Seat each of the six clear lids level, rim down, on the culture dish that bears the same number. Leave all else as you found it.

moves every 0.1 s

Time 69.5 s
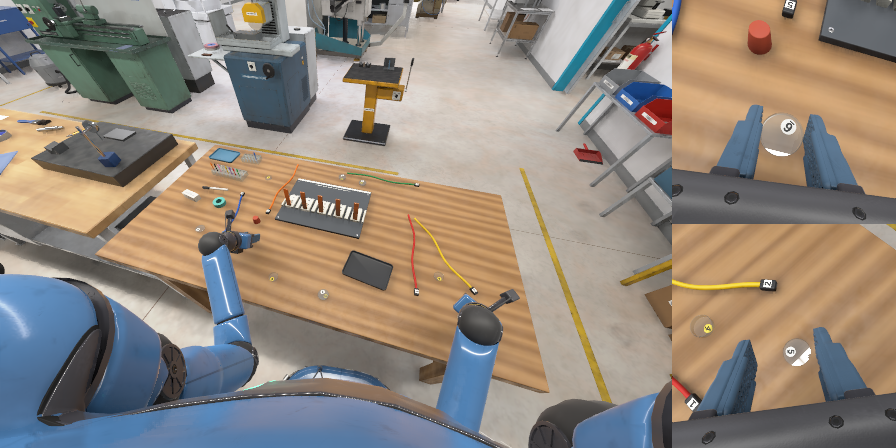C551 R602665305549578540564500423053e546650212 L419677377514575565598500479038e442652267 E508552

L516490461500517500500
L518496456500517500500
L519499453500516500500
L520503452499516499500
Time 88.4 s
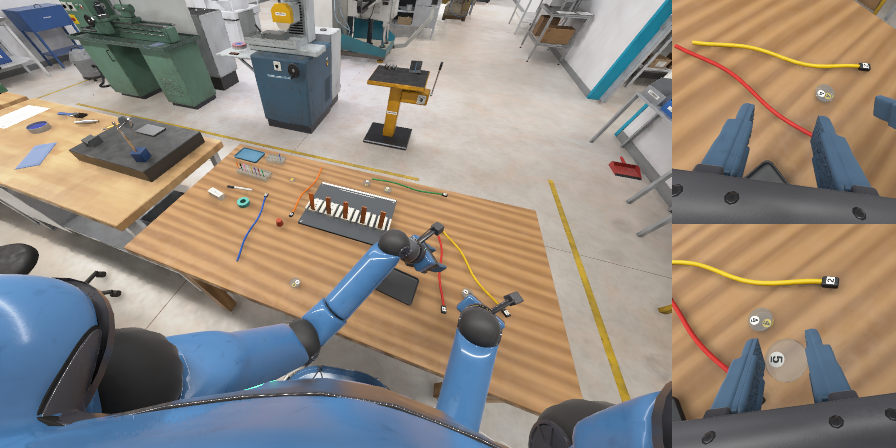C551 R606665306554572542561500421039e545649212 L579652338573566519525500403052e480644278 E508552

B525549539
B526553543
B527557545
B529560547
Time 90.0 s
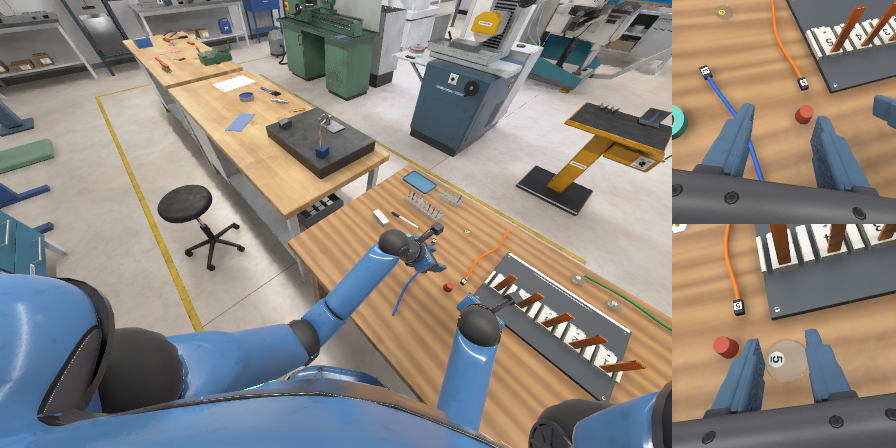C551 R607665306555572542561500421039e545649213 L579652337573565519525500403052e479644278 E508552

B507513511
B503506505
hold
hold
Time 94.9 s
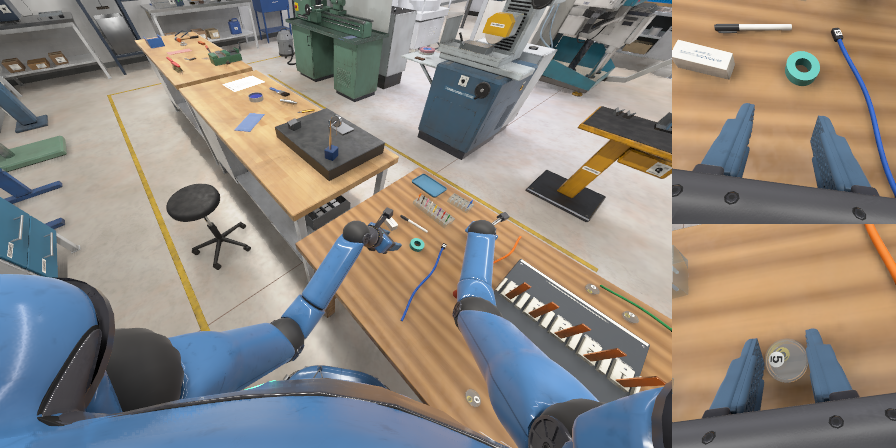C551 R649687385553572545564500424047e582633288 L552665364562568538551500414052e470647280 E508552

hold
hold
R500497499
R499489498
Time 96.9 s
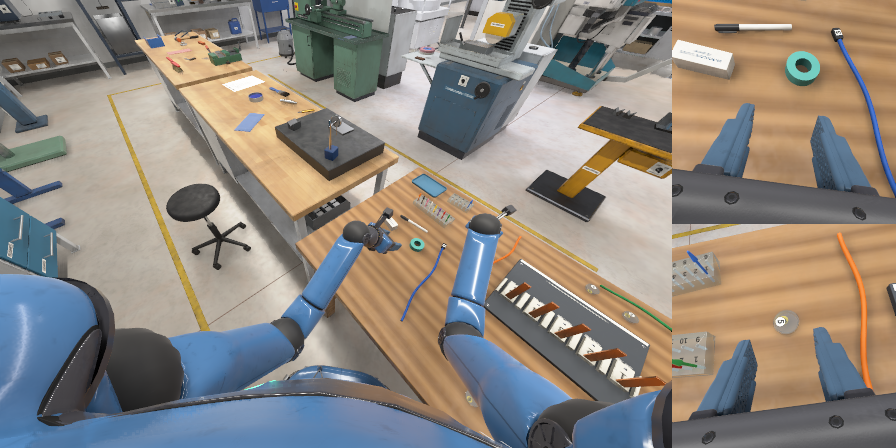C551 R636665374553572545565500424053e573643277 L551665364562568538551500414052e470647280 E508552

hold
hold
hold
hold
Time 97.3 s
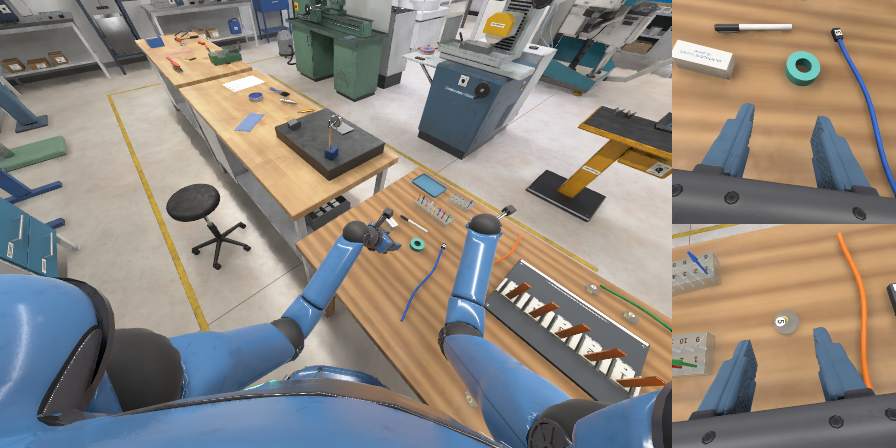C551 R636665374553572545565500424053e573643277 L551665364562568538551500414052e470647280 E508552

done
